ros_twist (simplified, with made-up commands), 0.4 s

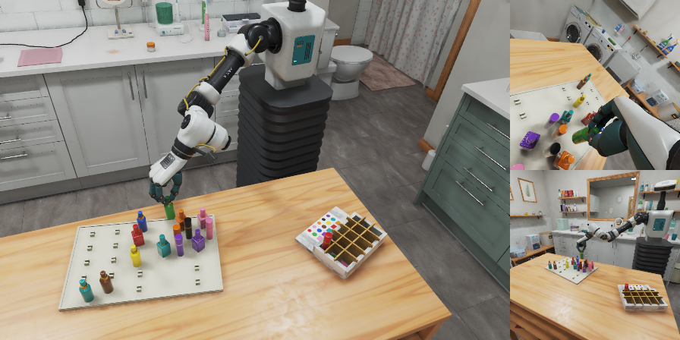R 427 -646 167, 1 -4 -100, 19 -98 4, 6, tips 14 36 124, 21 56 125, 4 57 126, -10 40 66, -22 39 59. Base. Camera 1193 -803 923, -67 37 -64, 45 89 6

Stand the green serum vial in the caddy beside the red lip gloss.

twist: {linear: {x: 0.131, y: 0.193, z: 0.031}, angular: {x: 0.00, y: 0.00, z: 0.45}}
gripper: {position: 0.000}
thumb: {thumb_x: 0.000, thumb_y: 0.000, thumb_z: 0.000}
index: {index_x: 0.000, index_y: 0.000, index_z: 0.000}
middle: {middle_x: 0.000, middle_y: 0.000, middle_z: 0.000}
ring: {ring_x: 0.000, ring_y: 0.000, ring_z: 0.000}
little: {little_x: 0.000, little_y: 0.000, little_z: 0.000}
cmd_vel: {linear: {x: 0.000, y: 0.000}, angular: {z: 0.000}}
